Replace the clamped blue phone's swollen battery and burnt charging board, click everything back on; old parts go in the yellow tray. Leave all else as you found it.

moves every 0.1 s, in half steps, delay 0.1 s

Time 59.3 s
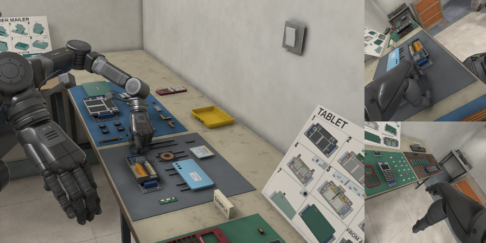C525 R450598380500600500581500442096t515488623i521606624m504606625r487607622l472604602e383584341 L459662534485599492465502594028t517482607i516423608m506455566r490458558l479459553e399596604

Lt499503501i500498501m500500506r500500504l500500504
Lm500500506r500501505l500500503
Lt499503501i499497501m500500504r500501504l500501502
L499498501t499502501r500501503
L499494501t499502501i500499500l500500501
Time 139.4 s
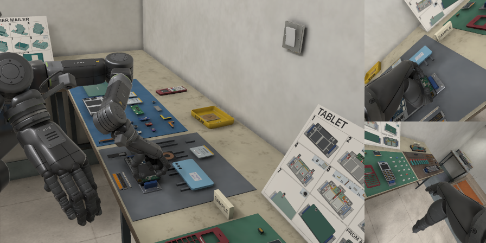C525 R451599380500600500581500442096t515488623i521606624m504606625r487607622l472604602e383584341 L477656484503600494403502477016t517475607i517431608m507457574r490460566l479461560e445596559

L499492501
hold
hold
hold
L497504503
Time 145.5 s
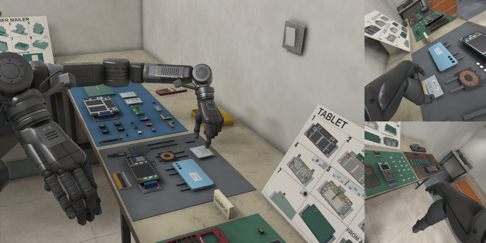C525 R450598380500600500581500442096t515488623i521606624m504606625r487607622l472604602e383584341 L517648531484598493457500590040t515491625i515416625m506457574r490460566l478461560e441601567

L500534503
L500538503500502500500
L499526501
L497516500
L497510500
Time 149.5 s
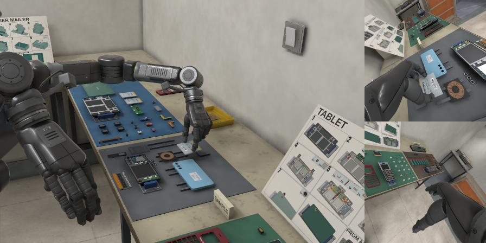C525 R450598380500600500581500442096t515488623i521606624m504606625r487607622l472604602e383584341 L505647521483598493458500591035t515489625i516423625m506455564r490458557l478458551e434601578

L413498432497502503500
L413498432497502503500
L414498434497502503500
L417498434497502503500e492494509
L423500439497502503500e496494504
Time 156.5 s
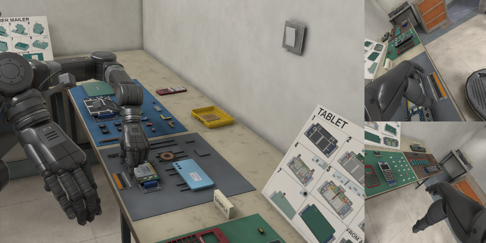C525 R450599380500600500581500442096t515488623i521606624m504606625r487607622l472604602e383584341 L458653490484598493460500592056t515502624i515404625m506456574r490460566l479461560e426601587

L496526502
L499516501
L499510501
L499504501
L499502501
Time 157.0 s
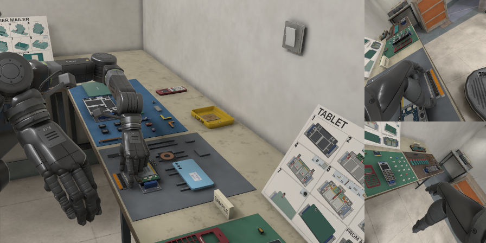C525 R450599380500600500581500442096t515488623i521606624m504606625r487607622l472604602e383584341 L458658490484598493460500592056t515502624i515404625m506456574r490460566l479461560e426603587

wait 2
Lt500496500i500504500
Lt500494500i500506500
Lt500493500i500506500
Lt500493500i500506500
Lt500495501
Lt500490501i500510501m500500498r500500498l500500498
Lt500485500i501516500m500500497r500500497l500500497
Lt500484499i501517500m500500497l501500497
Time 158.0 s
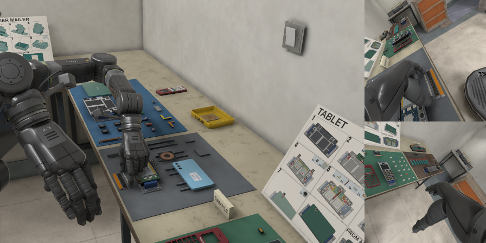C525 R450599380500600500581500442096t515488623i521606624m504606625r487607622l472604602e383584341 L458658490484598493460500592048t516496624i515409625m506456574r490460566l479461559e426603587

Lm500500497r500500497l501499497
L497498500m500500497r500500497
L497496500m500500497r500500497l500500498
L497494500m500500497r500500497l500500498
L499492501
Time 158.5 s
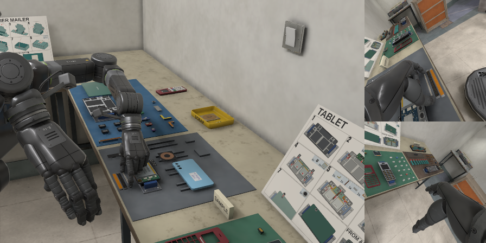C525 R450599380500600500581500442096t515488623i521606624m504606625r487607622l472604602e383584341 L458658490484598493460500592047t515495624i515409625m506456569r490460561l479460555e426603587

L499488501m500500497r500499497l500499498
L499486501
L499482501m500500497l500499498
L499480501m500499498r499499498
hold
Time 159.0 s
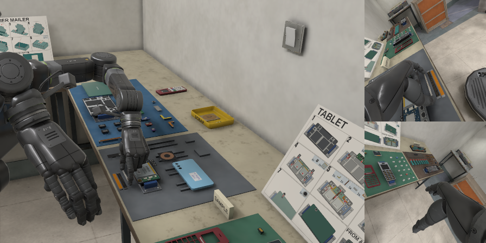C525 R450599380500600500581500442096t515488623i521606624m504606625r487607622l472604602e383584341 L458656490484598493460500592047t515495624i515409625m506456565r491459558l479459552e426602587

L497494500
hold
Lr500498499l500499499
hold
L501488501
L507472504
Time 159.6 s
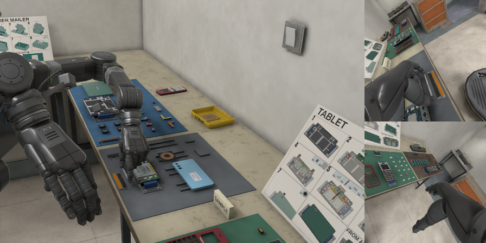C525 R450599380500600500581500442096t515488623i521606624m504606625r487607622l472604602e383584341 L458654490484598493460500592048t515495624i515409625m506455563r490457556l478458551e426602587

L524462512
L549466521
L566478529
L572490531
L559502528e510500490
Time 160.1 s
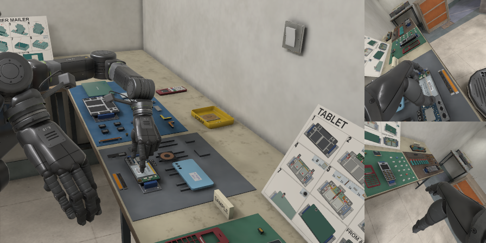C525 R450599380500600500581500442096t515488623i521606624m504606625r487607622l472604602e383584341 L468647494484598493460500592048t515495624i515409625m506455563r490457556l478458550e427600586

L540514518e507502493
L519514509
L504510504
hold
hold
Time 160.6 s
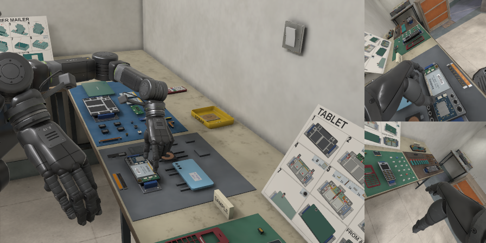C525 R450599380500600500581500442096t515488623i521606624m504606625r487607622l472604602e383584341 L476650497484598493460500592048t515495624i515409625m506455563r490457556l478458550e428601585

hold
L497502500
L497506500499500499500
L497508500
L499506501
L499506501
L499510501
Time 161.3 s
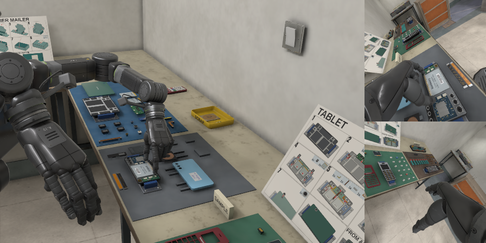C525 R451599380500600500581500442096t515488623i521606624m504606625r487607622l472604602e383584341 L476652497485599492460501592048t515495624i515409625m506455563r490457556l478458550e428602585

L497512500
L496512502
hold
L497510503
L497504503
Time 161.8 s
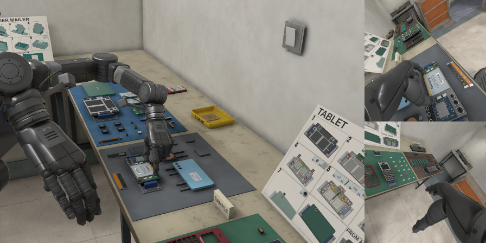C525 R450599380500600500581500442096t515488623i521606624m504606625r487607622l472604602e383584341 L476653497485599492460501592048t515495624i515409625m506455563r490457556l478458550e428602585

L497498503
hold
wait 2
Lt500485500
Lt500490501i500512501m500500502r500501502l500501501
L497496503t500500501i500502501m500501507r500502506l501501503
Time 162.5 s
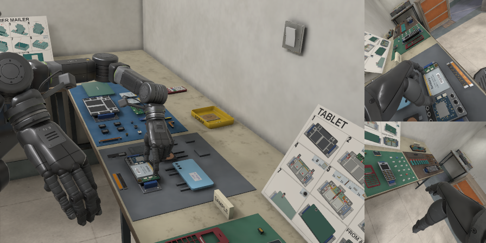C525 R450599380500600500581500442096t515488623i521606624m504606625r487607622l472604602e383584341 L476653497485599493460501592047t515495624i515409625m506455563r490457556l478458550e428602585

Lt500507500i500496500m500501509r500501506l501502508
Lt500509500i500495500m500500506r500502508l500502505
Lt500509499m500500505r500501505
Lt500506499r500501503l500500502
Lt500501500r500500501
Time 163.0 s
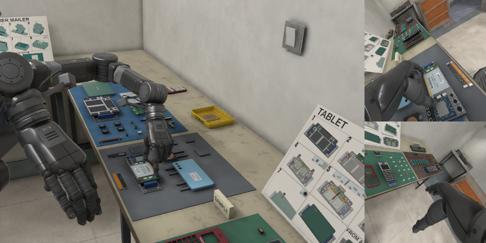C525 R450598380500600500581500442096t515488623i521606624m504606625r487607622l472604602e383584341 L476652497484599493460501592057t515503624i515404626m506456573r490460565l478461557e428602585

Lt500499500r500500501
Ll501500501
hold
L497496500
L497494500
L497488500
L499484501
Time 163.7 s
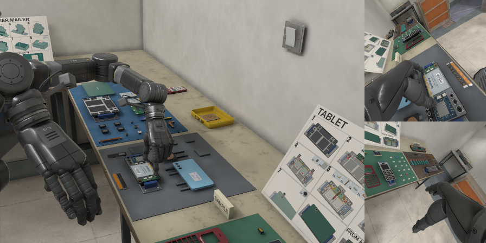C525 R451599380500600500581500442096t515488623i521606624m504606625r487607622l472604602e383584341 L476652497485599492460501592057t515503624i515404626m506456574r490460566l479461559e428602585

L499480501
L497480500
L497486500
hold
L499496501
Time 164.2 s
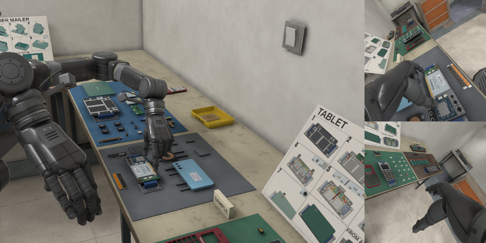C525 R451599380500600500581500442096t515488623i521606624m504606625r487607622l472604602e383584341 L476648497485599492460501592057t515503624i515404626m506456574r490460566l479461559e428601585

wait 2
L484494493
L464492486
L441492475
L427496470e492488509
L421500467501500501500
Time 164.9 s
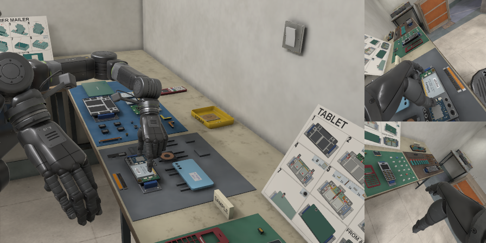C525 R451599380500600500581500442096t515488623i521606624m504606625r487607622l472604602e383584341 L470647495485599492460501592057t515503624i515404626m506456574r490460566l479461559e427600586

L427504470
L447510478
L468518487
L486514495
hold
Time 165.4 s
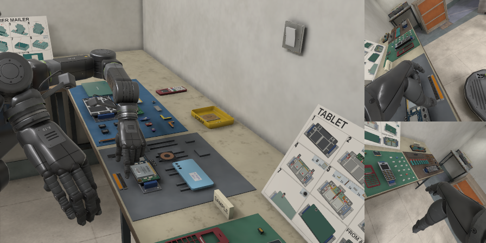C525 R450599380500600500581500442096t515488623i521606624m504606625r487607622l472604602e383584341 L455649488484599493460500592057t515503624i515404626m506456574r490460566l479461559e426599587

hold
hold
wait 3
L499518501
L499536501
L497538500
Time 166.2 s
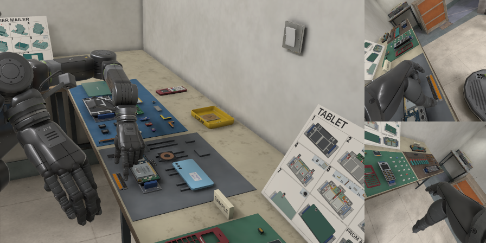C525 R450599380500600500581500442096t515488623i521606624m504606625r487607622l472604602e383584341 L455651488484598493460500592057t515503624i515404626m506456574r490460566l479461559e426600587

L499526501
L499516501
L499510501
L499506501
hold
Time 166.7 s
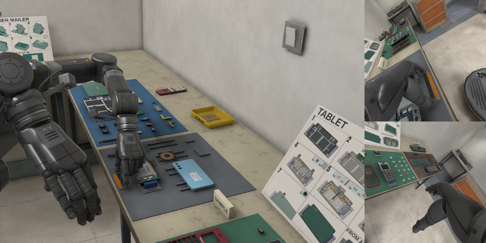C525 R450599380500600500581500442096t515488623i521606624m504606625r487607622l472604602e383584341 L455658488484598493460500592057t515503624i515404626m506456574r490460566l479461559e426603587

L499502501
Li500501500
Lt500499500
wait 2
Lt500494500i500505500
hold
Lt500493500i500506500
Lt500493500i500507500
Lt500493500i500507500
Lt500493501i500506501
Lt500488501i500511501m500500498r500500498l500500499
Lt500483500i501517500m500500497r500500497l500500497
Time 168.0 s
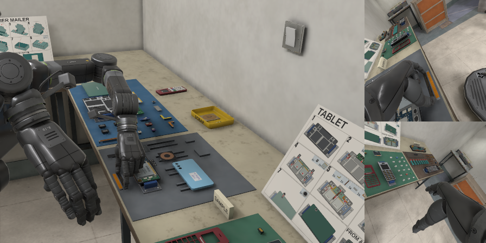C525 R450599380500600500581500442096t515488623i521606624m504606625r487607622l472604602e383584341 L455658488484598493460500592049t516497624i515409625m506456574r490460566l479461559e426604586

L497500500t500483500m500500497
Lm500500497r500500497l501500497
L497496500m500500497r500500497
L497494500m500500497l501499498
L499490501m500500497r500500497l500500498
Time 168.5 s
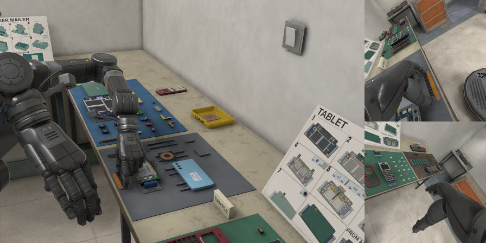C525 R450599380500600500581500442096t515488623i521606624m504606625r487607622l472604602e383584341 L455658488484598493460500592048t516496624i516409625m506456570r490460562l479461555e426603586

L499488501
L499484501i500517500m500500497r500499497l500500498
L499480501
L499482501m500500497r500499498
hold
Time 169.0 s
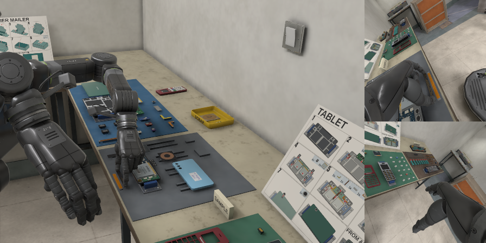C525 R450599380500600500581500442096t515488623i521606624m504606625r487607622l472604602e383584341 L455655488484598493460500592048t515496625i515410625m507456565r490459558l479460552e426602587

Lm500499498r499499498l500499499
hold
hold
L503480503r500498499l500499499
L513464507e500480503
L536460517
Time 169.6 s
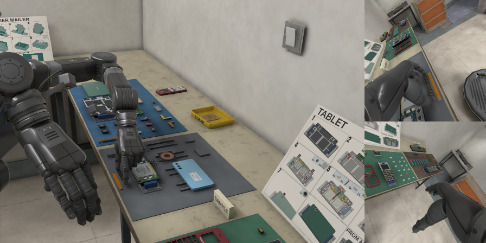C525 R450599380500600500581500442096t515488623i521606624m504606625r487607622l472604602e383584341 L455653488484598493460500592049t515496625i515410625m507455563r490458556l478459551e426602587

L558470526499502499500
L570484530
L566496529
L549508521
L529514513
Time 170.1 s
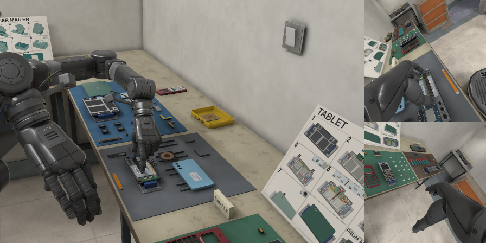C525 R451599380500600500581500442096t515488623i521606624m504606625r487607622l472604602e383584341 L469648494484598492461501592049t515496625i515410625m507455563r490457556l478458550e427600586

L510512507
hold
hold
hold
L499502501
L499506501499500499500
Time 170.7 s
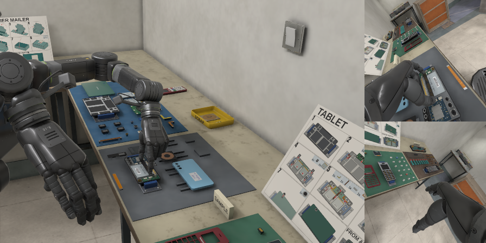C525 R450598380500600500581500442096t515488623i521606624m504606625r487607622l472604602e383584341 L472650495484598493461501592049t515496625i515410625m507455563r490457556l478458550e428601585

L497508500
L497508500
L497508500
L499510501
L499510501
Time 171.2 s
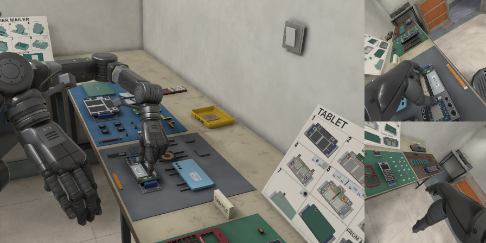C525 R451599380500600500581500442096t515488623i521606624m504606625r487607622l472604602e383584341 L472652495485599492461502592049t515496625i515410625m507455563r490457556l478458550e427602585

L499512501
hold
hold
L497504503
L497498503
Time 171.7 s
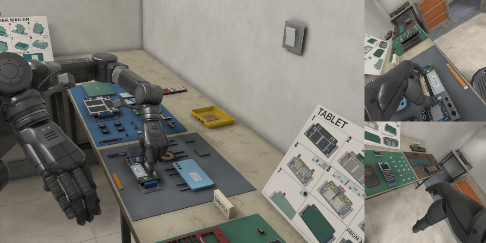C525 R450599380500600500581500442096t515488623i521606624m504606625r487607622l472604602e383584341 L473653495485599493461501592049t516497624i515410625m507455563r490457556l478458550e428602585

hold
hold
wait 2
Lt500488500i501512500m500500502r500501502l500501501
Lt500498501i500502501m500501507r500502506l501501503
Lt500505500i500496500m500501507r500504507l501503506
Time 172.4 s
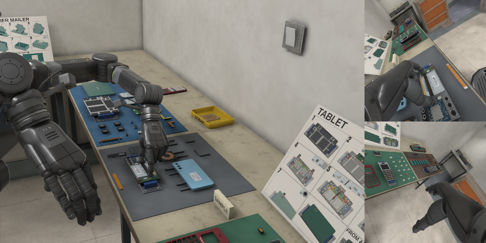C525 R451599380500600500581500442096t515488623i521606624m504606625r487607622l472604602e383584341 L473653495484599493461501592048t516496625i515409625m507455563r490457556l478458551e428602585

Lt499507500i499495500m500500506r500502507l501502507
Lt499508499i500494499m500500506
Lt499507499i500497500r500499503
L499498501t499506499i500499500l500500502
Lr500500501
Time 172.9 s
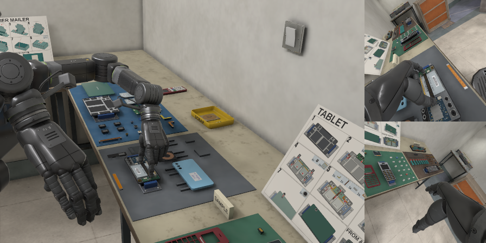C525 R450599380500600500581500442096t515488623i521606624m504606625r487607622l472604602e383584341 L472652495485599492461501592056t515502625i515404625m507456574r490460565l479461558e428602585

L499496501i500501500
L497492500t500499500
L497488500t500497500
L497484500
L499482501e501488499
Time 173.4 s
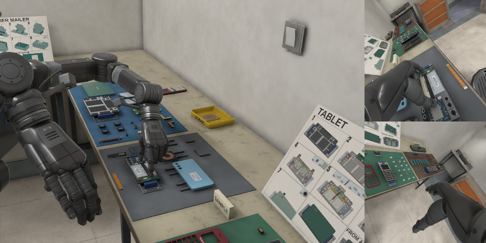C525 R451599380500600500581500442096t515488623i521606624m504606625r487607622l472604602e383584341 L472652495485599492461501592058t515504624i515404625m507456575r490460566l479461560e427602586

L499480501e503488497
L499484501e501490499
hold
hold
hold
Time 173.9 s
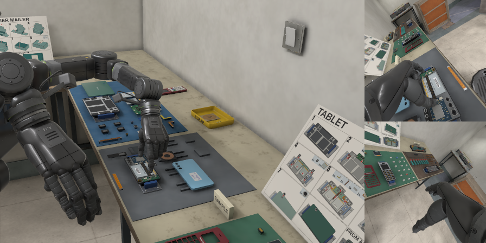C525 R451599380500600500581500442096t515488623i521606624m504606625r487607622l472604602e383584341 L472648495485599492461501592056t515502624i515404625m507456575r490460566l479461560e427600586

L484496493
L466492487
L444492478
L428496471501498501500
L422500469
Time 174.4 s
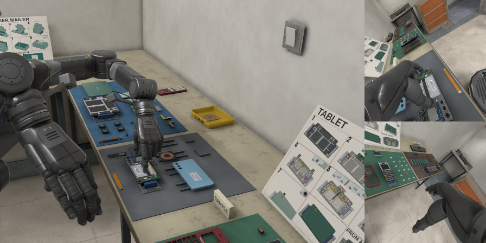C525 R451599380500600500581500442096t515488623i521606624m504606625r487607622l472604602e383584341 L467647493485599492461502592056t515502624i515404625m507456575r490460566l479461560e426600587

L427502470
L447510478
L470516488501500501500
L487514496
hold
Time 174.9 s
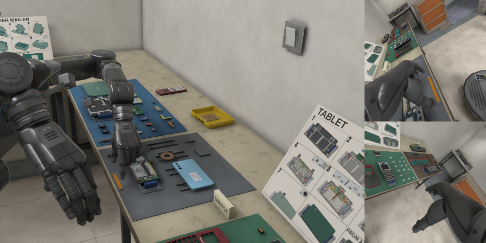C525 R450599380500600500581500442096t515488623i521606624m504606625r487607622l472604602e383584341 L452649487484599493460500592056t515502624i515404625m507456575r490460566l479461560e426600587

L497500500
hold
hold
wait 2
L497516503e500500500
L497534503e499506501
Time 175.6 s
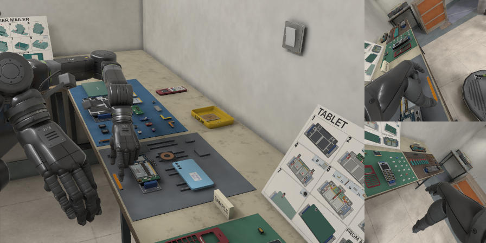C525 R450599380500600500581500442096t515488623i521606624m504606625r487607622l472604602e383584341 L452651487484598493460500592056t515502624i515404625m507456575r490460566l479461560e426600587

L497538503
L497526503
L499516501
L499510501
L499506501
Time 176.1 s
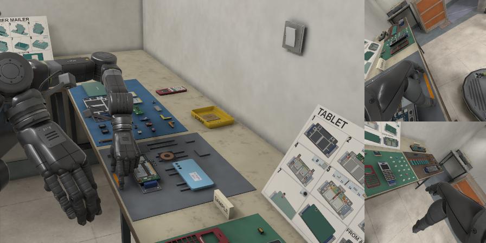C525 R450599380500600500581500442096t515488623i521606624m504606625r487607622l472604602e383584341 L452658487484598493460500592056t515502624i515404625m507456575r490460566l479461560e426602587

L499502501
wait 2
Lt500494500i500505500
hold
Lt500494500i500505500
Lt500494500i500506500
Li500506500
Lt500492501i500507501m500500499l500500499
Lt500487501i500513501m500500497r500500497l501500498
Lt501482500i501517500l501500497
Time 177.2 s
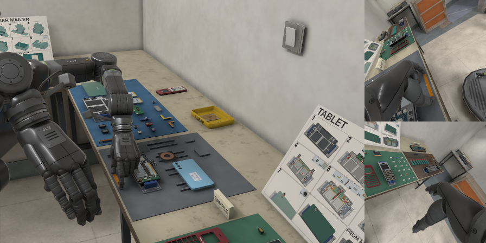C525 R450599380500600500581500442096t515488623i521606624m504606625r487607622l472604602e383584341 L452658487484598493460500592048t515496624i515409625m507456574r490460566l479461560e426603587

Lm500500497r500500497
L499498501m500500497r500500497l501500497
L499496501m500500497r500500497
L497494500m500500497r500500497l500500498
L497490500m500500497r500500497l500500498
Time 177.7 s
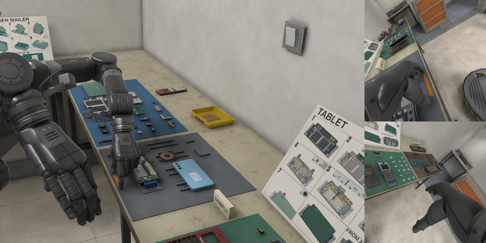C525 R450599380500600500581500442096t515488623i521606624m504606625r487607622l472604602e383584341 L452658487484598493460500592048t515496625i515409625m507456569r490460561l480461555e426603587

L500486500
L500484500m500500497r500499497l500499498
L499482501
L497484500m500500497
L499490501
